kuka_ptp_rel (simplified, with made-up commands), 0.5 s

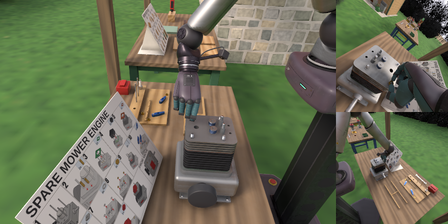R joints -14 44 -13 102 -118 -54 45, 481 142 217, 0 -1 -100, -3 100 -1, 2, tips 18 35 106, 18 60 108, 7 43 74, -10 40 66, -21 39 60. Torso joints 784. Base. Camera 527 687 628, 4 -81 -59, -100 -6 3

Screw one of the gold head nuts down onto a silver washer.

PTP_REL {A1 -0.15, A2 -3.90, A3 1.07, A4 8.55, A5 15.10, A6 12.11, A7 3.31}
GRIP(0.0)
SET_thumb({thumb_x 1.0, thumb_y 3.7, thumb_z -2.3})
SET_index({index_x 1.3, index_y -4.5, index_z -2.8})
SET_middle({middle_x 0.0, middle_y -0.1, middle_z -2.3})
SET_ring({ring_x 0.0, ring_y 0.0, ring_z -2.3})
SET_little({little_x 0.3, little_y -0.1, little_z -2.4})
